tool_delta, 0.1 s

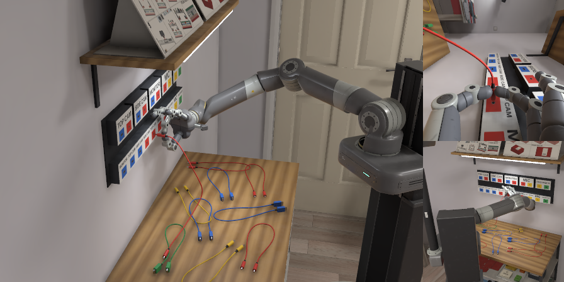R -164 751 1645, -47 -3 -88, -4 -100 5, 3, tips 0 -15 158, 30 95 176, 0 12 161, -30 75 178. Base. Camera 1852, 0 42 91, 100 -1 0

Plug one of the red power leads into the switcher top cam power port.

R494500501500500500497t500510494i500499500m500483490r500500500 B500500500
